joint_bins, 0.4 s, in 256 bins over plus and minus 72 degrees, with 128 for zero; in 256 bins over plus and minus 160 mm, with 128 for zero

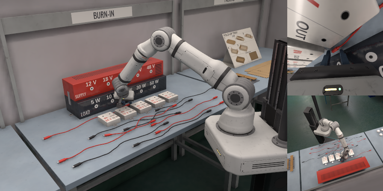R joints 36 54 86 -63 42 -61, 516 -499 22, -16 -62 -77, 96 -27 1, 30. Torso joints 484. Base. Camera 548 1020 708, -8 -92 -39, -99 10 -4

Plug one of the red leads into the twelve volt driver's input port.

128 129 127 128 128 128 70 128 128 128 128
